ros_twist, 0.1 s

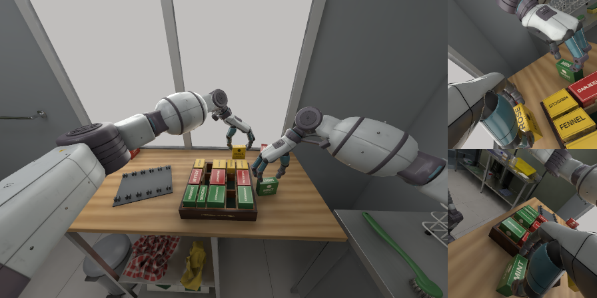R 683 -166 1009, 0 1 -100, -19 98 1, 57, tips 21 19 153, 30 96 155, 6 96 155. L 870 -53 1033, 1 1 -100, -5 100 1, 62, tips 21 -17 153, 30 -99 155, 5 -99 155. Base. Head 2 32. Camera 223 3 1424, 85 3 -53, 3 -100 0

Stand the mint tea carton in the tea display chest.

right_twist: {linear: {x: 0.000, y: 0.000, z: 0.000}, angular: {x: 0.00, y: 0.00, z: 0.00}}
right_gripper: {position: 0.057}
right_thumb: {thumb_x: 0.000, thumb_y: 0.000, thumb_z: 0.000}
right_index: {index_x: 0.000, index_y: 0.000, index_z: 0.000}
right_middle: {middle_x: 0.000, middle_y: 0.000, middle_z: 0.000}
left_twist: {linear: {x: -0.052, y: 0.084, z: 0.142}, angular: {x: 0.01, y: 0.00, z: 0.91}}
left_gripper: {position: 0.047}
left_thumb: {thumb_x: 0.000, thumb_y: 0.000, thumb_z: 0.000}
left_index: {index_x: 0.000, index_y: 0.000, index_z: 0.000}
left_middle: {middle_x: 0.000, middle_y: 0.000, middle_z: 0.000}
cmd_vel: {linear: {x: 0.000, y: 0.000}, angular: {z: 0.00}}
head: {pan: 0.00, tilt: 0.00}
